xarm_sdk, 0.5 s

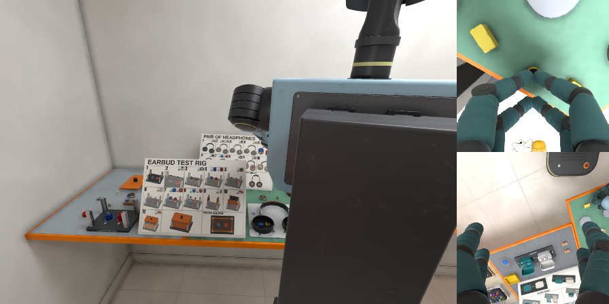R 332 -361 379, 0 0 -100, 0 100 0, 112, tips 19 -66 131, 19 66 131, -19 66 131, -19 -66 131. L 324 -72 27, -1 0 -100, 83 -56 -1, 0, tips 18 8 130, 19 -7 130, -19 -6 130, -19 5 130. Base. Camera -428 62 590, 85 39 -35, 42 -91 0
right.set_servo_cartesian([332.4, -361.5, 379.0, 180.0, -0.1, -180.0])
right.set_gripper_position(850)
right.move_thumb(18.6, -65.9, 131.1)
right.move_index(18.6, 65.7, 131.2)
right.move_middle(-18.6, 65.7, 131.2)
right.move_ring(-18.6, -65.7, 131.2)
left.set_servo_cartesian([323.5, -72.4, 26.9, -179.7, 0.1, 55.7])
left.set_gripper_position(0)
left.move_thumb(18.5, 7.8, 130.1)
left.move_index(18.6, -7.1, 130.2)
left.move_middle(-18.6, -5.6, 129.9)
left.move_ring(-18.6, 5.2, 130.1)
base.move(0.0, 0.0, 0.0)

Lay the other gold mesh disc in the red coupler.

right.set_servo_cartesian([332.1, -361.2, 379.2, 180.0, -0.1, -180.0])
left.set_servo_cartesian([323.8, -72.5, 122.1, -179.6, 0.1, 55.8])
left.move_thumb(18.6, -3.2, 125.0)
left.move_index(18.6, 9.8, 121.1)
left.move_middle(-18.6, 11.1, 121.0)
left.move_ring(-18.6, -11.7, 121.2)
base.move(-0.1, -0.1, 0.0)
